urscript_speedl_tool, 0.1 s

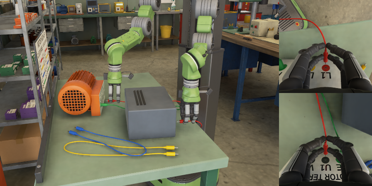R -129 507 1183, -4 100 -1, 4 -1 -100, 0, tips 18 -5 147, 18 10 147, -18 11 146, -18 -12 146. L 198 508 964, -1 100 0, 9 0 -100, 0, tips 18 8 147, 18 -8 147, -18 -11 146, -18 13 146. Base. Camera 558, 0 37 93, 100 1 0

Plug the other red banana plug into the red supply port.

speedl(in_tool([-0.034, 0.000, -0.005, 0.00, 0.00, 0.00]), a=5) # right
rq_move(255) # right
set_thumb([0.000, 0.000, 0.000]) # right
set_index([0.000, 0.000, 0.000]) # right
set_middle([0.000, 0.000, 0.000]) # right
set_ring([0.000, 0.000, 0.000]) # right
speedl(in_tool([-0.024, 0.005, -0.009, 0.00, 0.00, 0.00]), a=5) # left
rq_move(254) # left
set_thumb([0.000, 0.000, 0.000]) # left
set_index([0.000, 0.000, 0.000]) # left
set_middle([0.000, 0.000, 0.000]) # left
set_ring([0.000, 0.000, 0.000]) # left
set_base([0.000, 0.000, 0.00])
